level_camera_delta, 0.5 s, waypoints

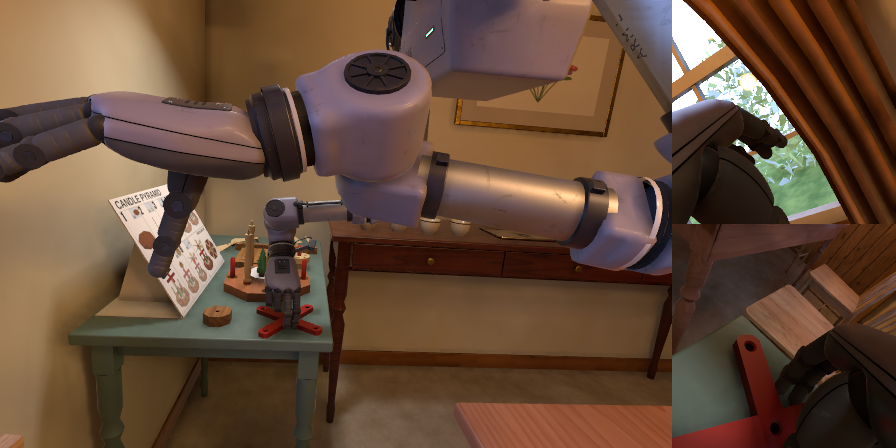R -81 390 794, 0 100 0, 25 0 -97, 49, tips 15 13 125, 23 77 126, 5 77 125, -11 40 65, -27 38 59. L -175 64 261, -61 79 -1, 76 58 29, 96, tips 15 12 123, 26 -105 124, 5 -106 125, -16 -106 122, -40 -102 103. Base. Camera 406, 2 20 98, 100 -7 0

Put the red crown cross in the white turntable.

R499473504500501500481t501520497i499490499m500490498r500500494l500500495 L500500500 B500500500
